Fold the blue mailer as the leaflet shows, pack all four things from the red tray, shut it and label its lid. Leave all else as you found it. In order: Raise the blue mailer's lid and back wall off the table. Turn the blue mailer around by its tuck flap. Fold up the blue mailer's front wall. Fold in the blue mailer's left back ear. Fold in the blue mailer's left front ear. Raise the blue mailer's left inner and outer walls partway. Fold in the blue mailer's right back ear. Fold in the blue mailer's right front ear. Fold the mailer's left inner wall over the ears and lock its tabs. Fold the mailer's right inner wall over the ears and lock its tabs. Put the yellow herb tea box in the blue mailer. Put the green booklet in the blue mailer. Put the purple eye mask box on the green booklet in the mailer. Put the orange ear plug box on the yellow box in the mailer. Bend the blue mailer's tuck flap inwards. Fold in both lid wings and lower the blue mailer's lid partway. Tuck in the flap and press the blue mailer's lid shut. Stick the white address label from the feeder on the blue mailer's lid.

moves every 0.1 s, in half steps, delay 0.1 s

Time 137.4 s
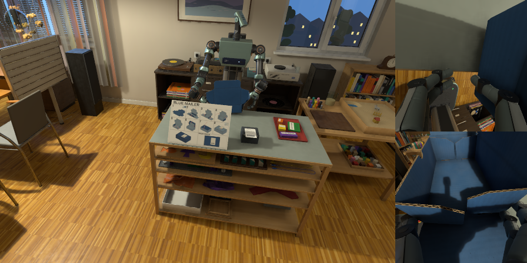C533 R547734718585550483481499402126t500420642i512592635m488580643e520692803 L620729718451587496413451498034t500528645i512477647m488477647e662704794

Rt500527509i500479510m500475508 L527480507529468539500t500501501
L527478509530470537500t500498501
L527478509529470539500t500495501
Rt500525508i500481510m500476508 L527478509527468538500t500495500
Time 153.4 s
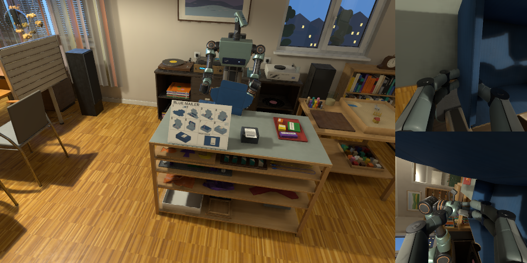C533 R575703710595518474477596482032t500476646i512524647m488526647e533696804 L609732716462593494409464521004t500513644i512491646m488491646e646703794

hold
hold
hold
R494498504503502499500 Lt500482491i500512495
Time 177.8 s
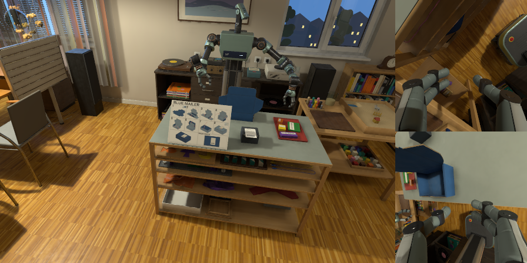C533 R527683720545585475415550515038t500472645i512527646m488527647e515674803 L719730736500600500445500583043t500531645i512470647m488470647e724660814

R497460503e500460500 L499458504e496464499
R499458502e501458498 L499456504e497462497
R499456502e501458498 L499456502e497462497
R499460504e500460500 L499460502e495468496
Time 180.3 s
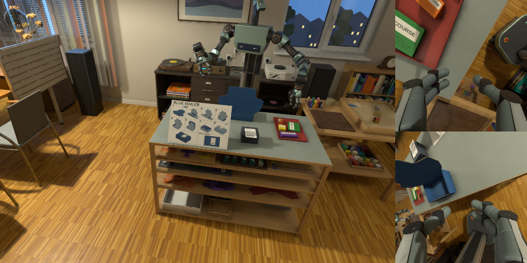C533 R525665743534585460426550545038t500472645i512527646m488527647e544654824 L711712689500600500478500598043t500531645i512470647m488470647e742641761

B501568423
B501566425
B501563427
B501558432
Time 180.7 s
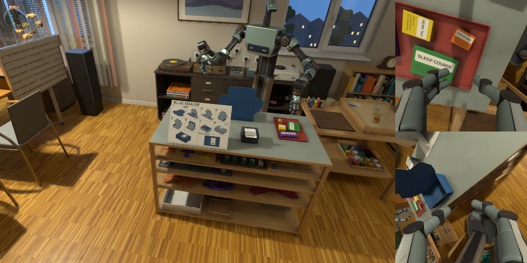C533 R530665757523585453438550561038t500472645i512527646m488527647e566654832 L697712661500600501502499600043t500531645i512470647m488470647e744642724

B500553439
B500545449
B499537458
B499529467
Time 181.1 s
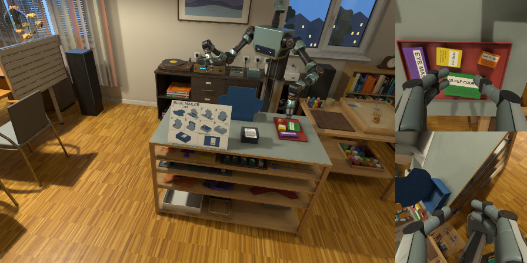C533 R534665767514585450451550571038t500472645i512527646m488527647e584654834 L681713641500600501520499598043t500531645i512470647m488470647e739641695

B499520477
B500510487
hold
hold
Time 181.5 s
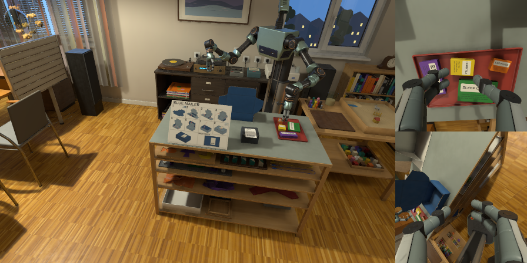C533 R537665771510585449456550575038t500472645i512527646m488527647e592654834 L674713635500600501527499596043t500531645i512470647m488470647e736641683

hold
hold
hold
hold
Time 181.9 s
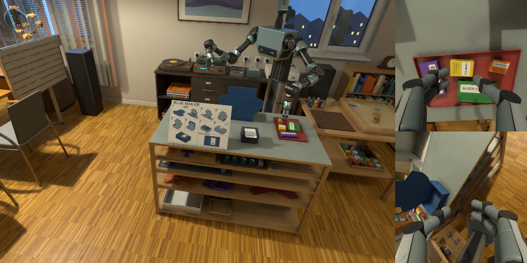C533 R536666772510585449456550575038t500472645i512527646m488527647e592654834 L673712636500600500527500596043t500531645i512470647m488470647e735641684

hold
hold
hold
L503510505t500508500i500492500m500492500
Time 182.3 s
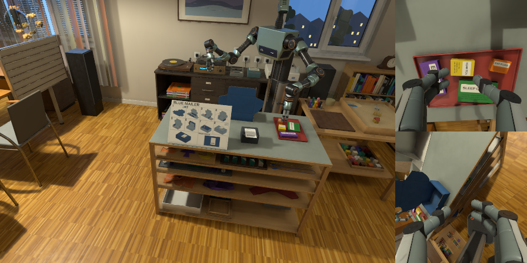C533 R537665771510585449456550575038t500472645i512527646m488527647e592654834 L673712635500600500527499596043t500531645i512470647m488470647e735641684

L507522504t500517500i500483500m500483500
L509528505t500518500i500482500m500482500
L507526504
L506526506
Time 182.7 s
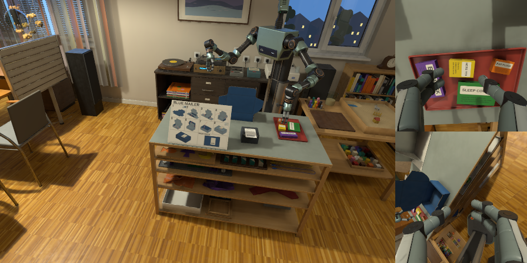C533 R537665771510585449456550575038t500472645i512527646m488527647e592654834 L674717635500600501527499596069t500544646i512457647m488458647e735643685

L504524506
L505514504
hold
hold
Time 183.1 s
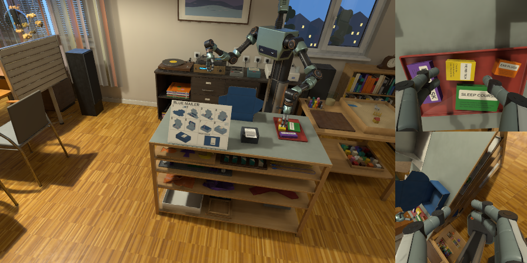C533 R537665771510585449456550575038t500472645i512527646m488527647e592654834 L675722636500600501528499596080t500550646i512452647m488452647e734646687

hold
L501518504
L501538503
L501544503
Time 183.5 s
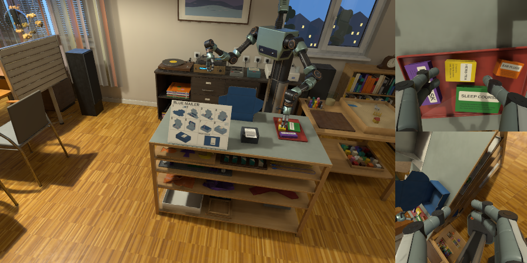C533 R537665771510585449456550575038t500472645i512527646m488527647e592654834 L675726636500600501527499596081t500550646i512451647m488452647e732649688

L501538503
L499528502
L499516502
L501506503
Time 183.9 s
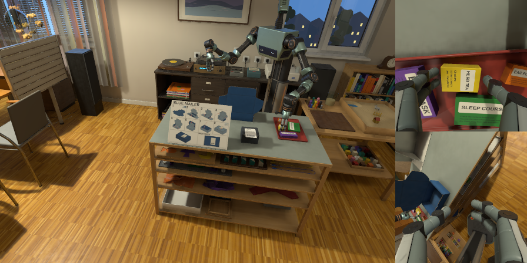C533 R537665771510585449456550575038t500472645i512527646m488527647e592654834 L675733636500600501527499596081t500550646i512451647m488452647e729652690

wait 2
Lt500494500i500505500m500504500
hold
Lm500504500
Li500505500m500505500
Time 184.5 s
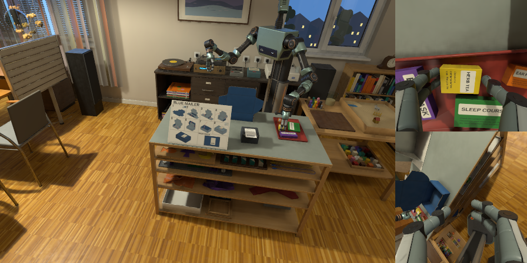C533 R537665771510585449456550575038t500472645i512527646m488527647e592654834 L675733636500600500527500596073t500545646i512455647m488455647e729653691

Li500505500m500505500
Lt500496500i500505500m500505500
Li500505500m500505500
Lt500501500i500500499m500500499
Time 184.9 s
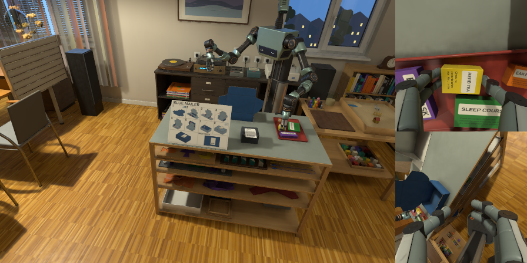C533 R537665771510585449456550575038t500472645i512527646m488527647e592654834 L675733636500600500527500596067t500543646i512459647m488459647e729653691

Lt500497500i500503500m500503500
Lt500492499i500505499m500505499
Lt500488499i500508500m500508500
hold
Lt500489499i500509499m500509499
Li500509499
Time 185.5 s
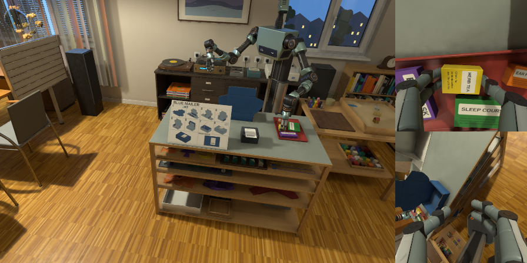C533 R537665771510585449456550575038t500472645i512527646m488527647e592654834 L675733636500600500527500596064t500542645i512461647m488461647e729653691

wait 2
L501492503
L501484503
L501472503
L499462508
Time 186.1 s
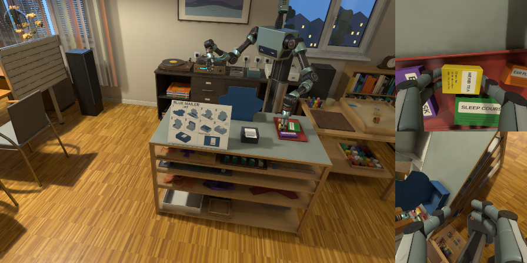C533 R537665771510585449456550575038t500472645i512527646m488527647e592654834 L675731636500600500527500596064t500542645i512461647m488461647e729652691

L481460534498498499500
L459462562500496500500
L447468579500496500500
L446472581500496500500
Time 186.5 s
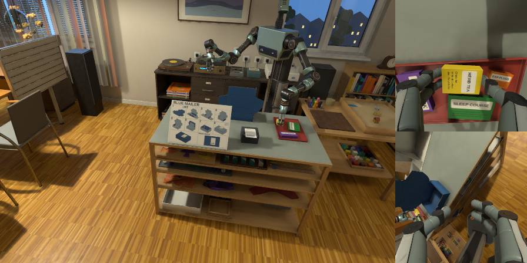C533 R537665771510585449456550575038t500472645i512527646m488527647e592654834 L669724645500600500526500597064t500542645i512461647m488461647e733651690

L447476584
L448476582500498500500
L446476581500498500500
L442478580
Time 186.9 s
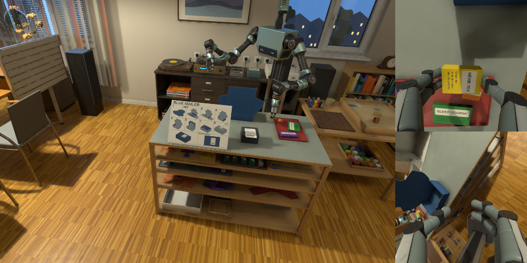C533 R537665771510585449456550575038t500472645i512527646m488527647e592654834 L658719662500600499524500597064t500542645i512461647m488461647e729658697

L440480579502498501500
L441480578500496500500
L439480577
L436482574500498500500
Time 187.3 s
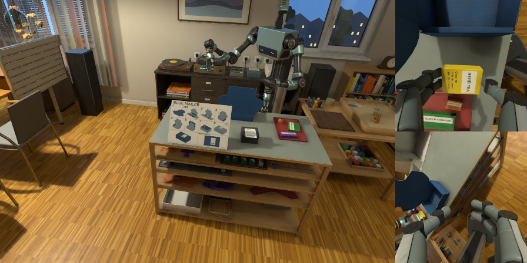C533 R537665771510585449456550575038t500472645i512527646m488527647e592654834 L643714680500600499522501598064t500542645i512461647m488461647e713672715

L432484568502498501500
L426484560500498500500
L418490539500496500500
L415496515500496500500
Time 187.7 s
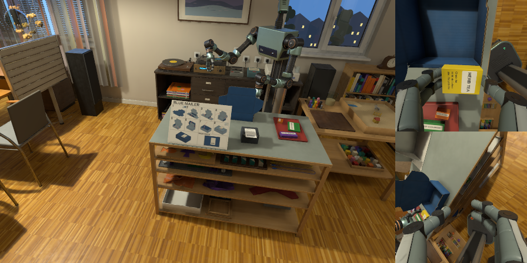C533 R537665771510585449456550575038t500472645i512527646m488527647e592654834 L629712692500600500520500598064t500542645i512461646m488461647e698675728

L425504473500496500500
L445510444
L471506453499498502500
hold
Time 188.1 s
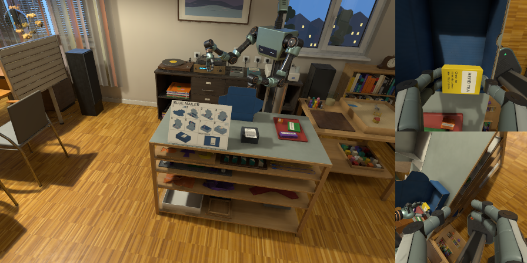C533 R536666771510585449456550575038t500472645i512527646m488527647e592654834 L614713686501600500518500598064t500542645i512461646m488461647e682671726

hold
hold
hold
hold
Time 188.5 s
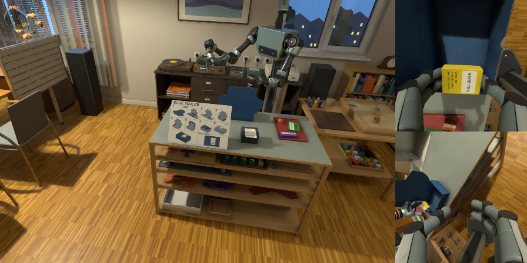C533 R537665772510585449456550575038t500472645i512527646m488527647e592654834 L614713685500600500517500598064t500542645i512461646m488461647e681671725

L501502496
hold
hold
L502498501
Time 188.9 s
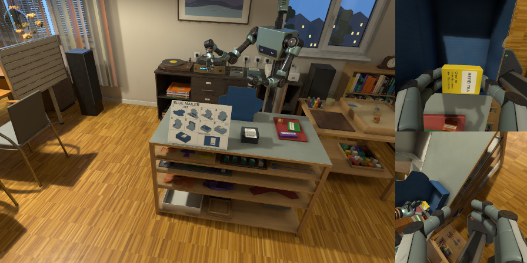C533 R536665771510585449456550575038t500472645i512527646m488527647e592654834 L613714684500600500517500598064t500542645i512461646m488461647e681671724

hold
L502498501
L502508501
L503530499
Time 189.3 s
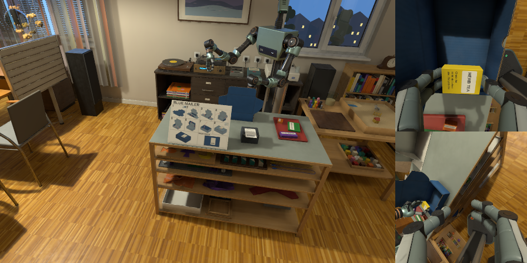C533 R536665771510585449456550575038t500472645i512527646m488527647e592654834 L613714684500600500517500598064t500542645i512461646m488461647e681671724

L503546499
L503550499
L503552499
L503552499500502500500
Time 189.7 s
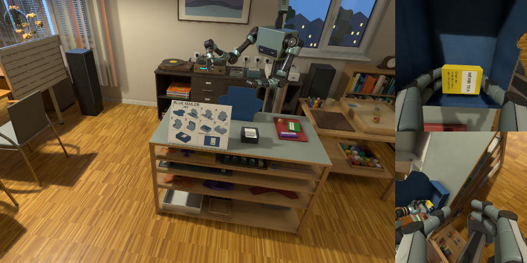C533 R536665771510585449456550575038t500472645i512527646m488527647e592654834 L614725684500600500517500598064t500542645i512461646m488461647e682671725

L503544499
L502530501
L502518501
L502510501
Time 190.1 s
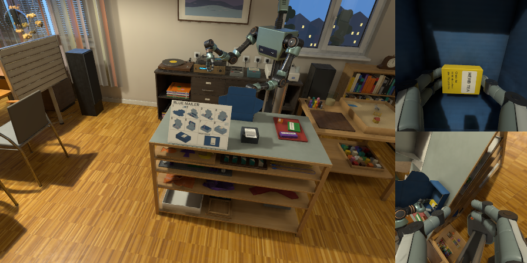C533 R536665771510585449456550575038t500472645i512527646m488527647e592654834 L614733684501600500518500598064t500542645i512461646m488461647e682671725

L502504501
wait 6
L504498501t500494500i500505500m500504500
Lt500499500i500501500m500501500
Lt500501500i500499500m500499500
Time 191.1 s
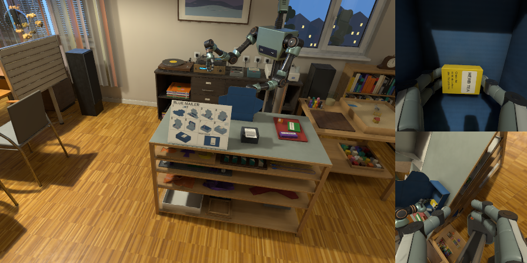C533 R536665771510585449456550575038t500472645i512527646m488527647e592654834 L614734684500600500518500598065t500543646i512460647m488460647e682671725

Lt500503500i500497500m500497500
Lt500503500i500496500m500496500
Lt500506500i500493500m500493500
Lt500504500
Li500496500m500496500
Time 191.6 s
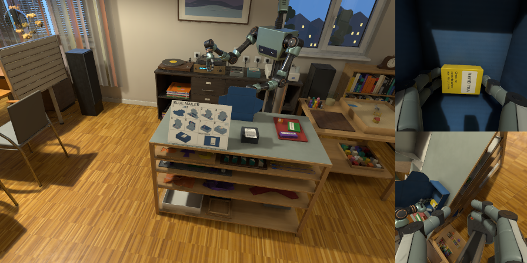C533 R536665771510585449456550575038t500472645i512527646m488527647e592654834 L614734684500600500518500598077t500548646i512454647m488454647e682671725

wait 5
L502496501
L502492501
L502486501
L502472501
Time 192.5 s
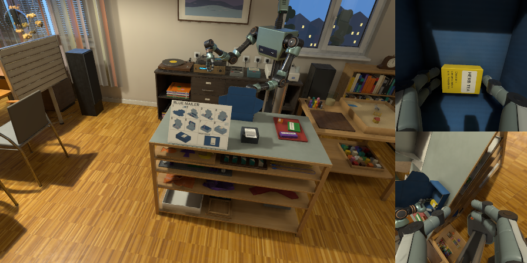C533 R536665771510585449456550575038t500472645i512527646m488527647e592654834 L614733684500600500518500598079t500549646i512453647m488453647e682671725

L502452501
L502450501
L502470501
hold
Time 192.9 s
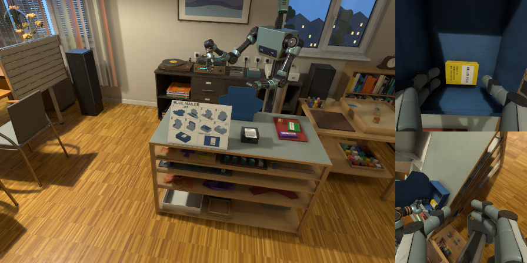C533 R536665771510585449456550575038t500472645i512527646m488527647e592654834 L614725684500600500518500598079t500549646i512453647m488453647e682671725

hold
hold
L502468501t500507500i500493500m500493500
L505440504500504500500t500511500i500488500m500488500
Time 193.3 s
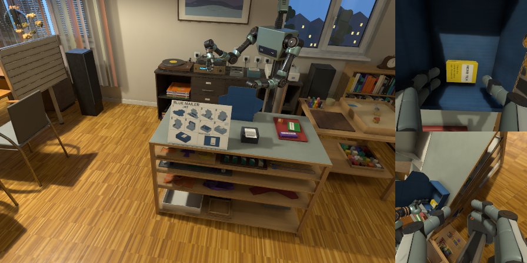C533 R536666771510585449456550575038t500472645i512527646m488527647e592654834 L614722684500600500518500598081t500550646i512451647m488451647e682671724

L519444513501520503500t500510500
L539468521503538503500
L556484514506548502500i500498500
L566488498506550502500
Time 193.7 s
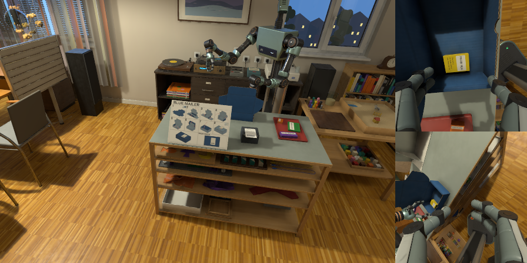C533 R536665772510585449456550575038t500472645i512527646m488527647e592654834 L619714687499600501537499593100t500559646i512441647m488441647e686672725

L575494482506550502500
L583498472506550502500
L588502461506550502500
L592502456507548504500
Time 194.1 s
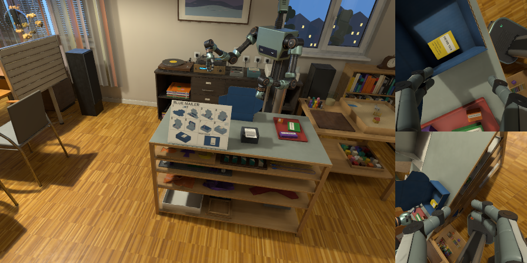C533 R536665771510585449456550575038t500472645i512527646m488527647e592654834 L635713682499600506568497573101t500560646i512441647m488441647e702673717

L592504450505544504500
L591506447506542502500
L589508447506542502500
L585508446503540503500
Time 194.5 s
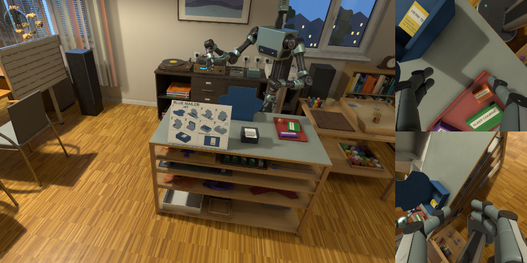C533 R537665771510585449456550575038t500472645i512527646m488527647e592654834 L655715672499599510589496546101t500560646i512441647m488441647e725662701

L588508444503540503500
L589508445504540501500
L587508446504538501500
L589506445505540504500
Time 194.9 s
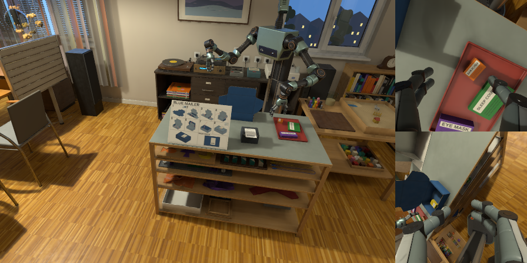C533 R537665771510585449456550575038t500472645i512527646m488527647e592654834 L674717660501599513598497518101t500560646i512441647m488441647e741644689

L589506447505542504500
L591506447503544503500
L588504451503544503500
L584502456504542501500
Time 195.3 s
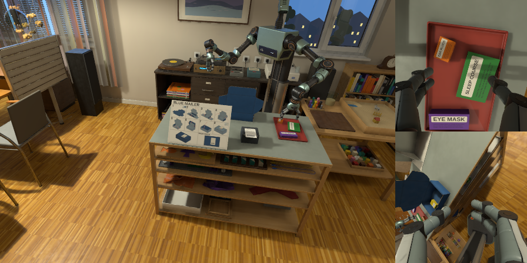C533 R537665771510585449456550575038t500472645i512527646m488527647e592654834 L693719648503599516599499486101t500560646i512441647m488441647e748626682

L554500476502528501500
hold
hold
hold
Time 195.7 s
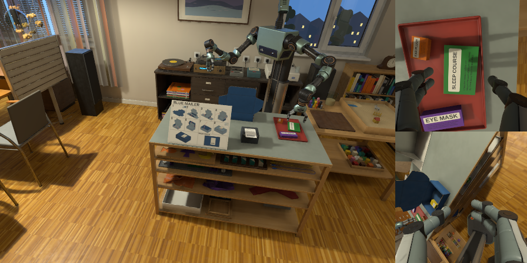C533 R537665771510585449456550575038t500472645i512527646m488527647e592654834 L702720643505598517595500470101t500560646i512441647m488441647e748619679

L501496503
hold
L501508503
L501528503
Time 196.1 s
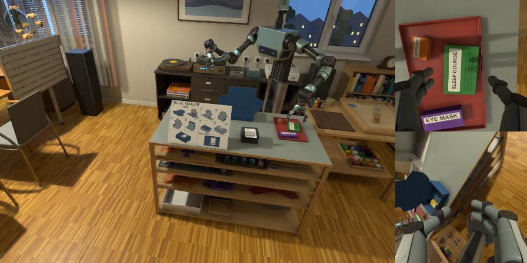C533 R537665771510585449456550575038t500472645i512527646m488527647e592654834 L702720642505599516595500470101t500560646i512441647m488441647e749621680

L499540502
L499542502
L501532504
L501522504
